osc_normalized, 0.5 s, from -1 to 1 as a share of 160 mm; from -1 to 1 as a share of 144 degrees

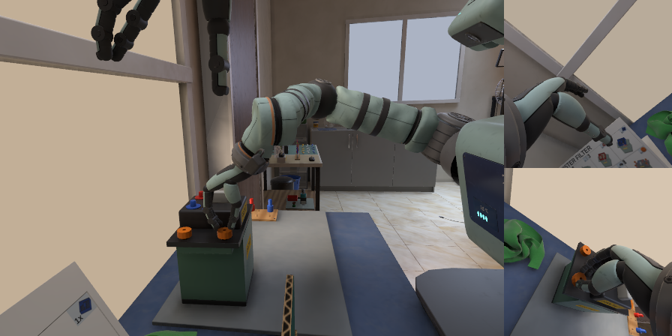R 560 2 200, -2 0 -100, 96 -27 -2, 15, tips 13 26 105, 20 52 105, 6 54 106. L 538 242 444, 34 0 -94, -94 0 -34, 81, tips 13 10 103, 18 -89 104, 3 -90 105. Base. Camera 426 501 413, 15 -96 -22, -99 -15 -4

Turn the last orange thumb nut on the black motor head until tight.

[-0.003, -0.011, 0.006, 0.004, -0.002, 0.443, 0.65, 0.000, 0.000, 0.000, 0.000, 0.000, 0.000, -0.002, -0.005, -0.007, -0.002, -0.004, 0.002, 0.000, 0.000, 0.000, -1.00, 0.000, 0.000, 0.000, 0.000, 0.000, 0.000, 0.000, 0.000, 0.000, 0.000, 0.000, 0.000]
